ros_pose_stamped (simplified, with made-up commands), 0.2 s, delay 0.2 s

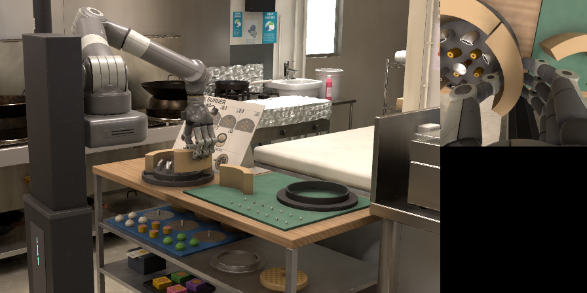R 488 170 122, 0 -3 -100, 11 -99 3, 26, tips 0 -26 175, 30 20 178, 0 24 178, -30 20 178. Camera -743 -1750 632, 56 80 -21, 82 -57 1
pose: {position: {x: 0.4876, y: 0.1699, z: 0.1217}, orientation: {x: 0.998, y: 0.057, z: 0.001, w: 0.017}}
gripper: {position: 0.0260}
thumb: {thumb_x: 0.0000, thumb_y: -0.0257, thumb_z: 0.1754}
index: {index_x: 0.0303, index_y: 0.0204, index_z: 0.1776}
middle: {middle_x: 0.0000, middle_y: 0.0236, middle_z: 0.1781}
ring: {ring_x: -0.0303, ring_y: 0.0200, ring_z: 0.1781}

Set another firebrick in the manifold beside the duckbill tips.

pose: {position: {x: 0.4867, y: 0.1721, z: 0.0977}, orientation: {x: 0.998, y: 0.057, z: 0.002, w: 0.016}}
gripper: {position: 0.0110}
thumb: {thumb_x: 0.0000, thumb_y: 0.0012, thumb_z: 0.1639}
index: {index_x: 0.0303, index_y: 0.0081, index_z: 0.1728}
middle: {middle_x: 0.0000, middle_y: 0.0073, middle_z: 0.1730}
ring: {ring_x: -0.0303, ring_y: 0.0058, ring_z: 0.1730}
